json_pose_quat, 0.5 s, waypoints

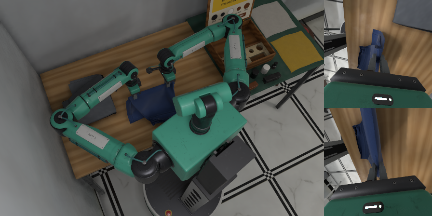R 407 -148 182, -15 4 -99, 96 -24 -15, 9. L 459 34 185, -15 3 -99, 96 -24 -15, 12. Base. Camera -145 383 1559, 30 -28 -91, -63 -78 3
{"right": {"position": [0.407, -0.148, 0.182], "rotation": [0.062, -0.787, -0.612, 0.046], "gripper": 0.009}, "left": {"position": [0.459, 0.034, 0.185], "rotation": [0.057, -0.786, -0.614, 0.051], "gripper": 0.012}, "base": [0.000, 0.000, 0.000]}

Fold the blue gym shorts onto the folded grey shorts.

{"right": {"position": [0.407, -0.148, 0.222], "gripper": 0.005}, "left": {"position": [0.459, 0.035, 0.224], "gripper": 0.007}, "base": [0.000, 0.000, 0.001]}
